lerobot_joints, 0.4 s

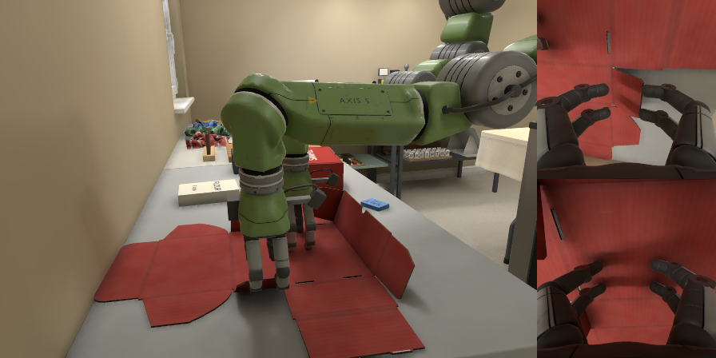R joints -21 9 49 34 144 112 74, 539 -20 12, 1 0 -100, 0 100 0, 63, tips 18 -39 141, 18 40 141, -18 42 141, -18 -39 141. L joints 1 28 32 34 47 -116 -52, 623 173 50, 0 -15 -99, -1 99 -15, 39, tips 19 26 129, 18 -30 130, -18 -30 130, -18 25 128. Torso joints 726. Base. Camera 666 675 346, -10 -96 -28, -99 12 -4
{"right_j1.pos": -21.0, "right_j2.pos": 9.1, "right_j3.pos": 48.9, "right_j4.pos": 33.6, "right_j5.pos": 143.8, "right_j6.pos": 111.5, "right_j7.pos": 74.4, "right_grip.pos": 50, "right_thumb_x.pos": 18.4, "right_thumb_y.pos": -39.0, "right_thumb_z.pos": 140.7, "right_index_x.pos": 18.4, "right_index_y.pos": 40.0, "right_index_z.pos": 140.9, "right_middle_x.pos": -18.4, "right_middle_y.pos": 42.3, "right_middle_z.pos": 141.2, "right_ring_x.pos": -18.4, "right_ring_y.pos": -39.5, "right_ring_z.pos": 140.8, "left_j1.pos": 1.4, "left_j2.pos": 27.7, "left_j3.pos": 32.3, "left_j4.pos": 33.8, "left_j5.pos": 47.3, "left_j6.pos": -115.9, "left_j7.pos": -51.7, "left_grip.pos": 31, "left_thumb_x.pos": 19.0, "left_thumb_y.pos": 25.6, "left_thumb_z.pos": 128.5, "left_index_x.pos": 18.4, "left_index_y.pos": -29.6, "left_index_z.pos": 130.3, "left_middle_x.pos": -18.4, "left_middle_y.pos": -29.7, "left_middle_z.pos": 130.3, "left_ring_x.pos": -18.4, "left_ring_y.pos": 25.4, "left_ring_z.pos": 128.4, "t1.pos": 725.6, "forward.pos": 0.0, "left.pos": 0.0, "turn_left.pos": 0.0}

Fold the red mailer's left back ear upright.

{"right_j1.pos": -21.2, "right_j2.pos": 10.3, "right_j3.pos": 45.6, "right_j4.pos": 32.8, "right_j5.pos": 145.2, "right_j6.pos": 108.4, "right_j7.pos": 76.2, "right_grip.pos": 56, "right_thumb_x.pos": 18.4, "right_thumb_y.pos": -35.1, "right_thumb_z.pos": 141.1, "right_index_x.pos": 18.4, "right_index_y.pos": 50.3, "right_index_z.pos": 143.9, "right_middle_x.pos": -18.4, "right_middle_y.pos": 49.2, "right_middle_z.pos": 142.8, "right_ring_x.pos": -18.4, "right_ring_y.pos": -36.5, "right_ring_z.pos": 142.2, "left_j1.pos": 3.4, "left_j2.pos": 32.2, "left_j3.pos": 23.9, "left_j4.pos": 31.5, "left_j5.pos": 42.4, "left_j6.pos": -107.6, "left_j7.pos": -58.9, "left_grip.pos": 30, "left_thumb_x.pos": 18.0, "left_thumb_y.pos": 24.3, "left_thumb_z.pos": 129.5, "left_index_x.pos": 18.4, "left_index_y.pos": -29.8, "left_index_z.pos": 130.4, "left_middle_x.pos": -18.4, "left_middle_y.pos": -30.0, "left_middle_z.pos": 130.4, "left_ring_x.pos": -18.4, "left_ring_y.pos": 27.4, "left_ring_z.pos": 130.1, "t1.pos": 723.9, "forward.pos": 0.0, "left.pos": -0.3, "turn_left.pos": -0.1}
